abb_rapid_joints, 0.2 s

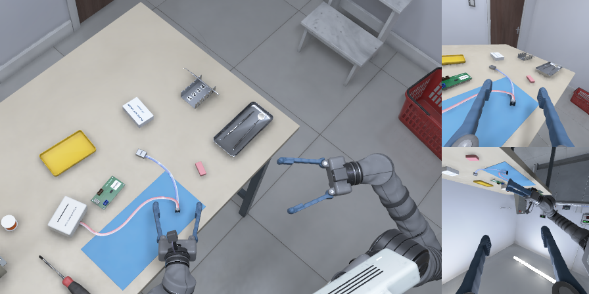R joints -23 35 36 141 -85 73 -82, 349 -223 239, 48 88 -7, -85 45 -26, 117. L joints 65 43 -103 125 -8 -56 -73, 523 -2 71, 75 -60 -27, -63 -78 0, 107. Camera 126 357 1466, 30 -37 -88, -64 -76 10
T_ROB_R: MoveAbsJ [-23.5,34.6,36.0,141.3,-85.0,73.2,-81.8], vmax, fine, tool0;
T_ROB_R: g_MoveTo 116.9;
T_ROB_L: MoveAbsJ [64.9,42.9,-102.7,125.1,-7.8,-55.7,-72.7], vmax, fine, tool0;
T_ROB_L: g_MoveTo 106.6;

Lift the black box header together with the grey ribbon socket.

T_ROB_R: MoveAbsJ [-16.7,36.2,23.7,137.7,-90.5,68.2,-89.3], vmax, fine, tool0;
T_ROB_R: g_MoveTo 103.3;
T_ROB_L: MoveAbsJ [64.5,42.9,-102.7,125.0,-8.3,-55.6,-72.6], vmax, fine, tool0;
T_ROB_L: g_MoveTo 100.6;
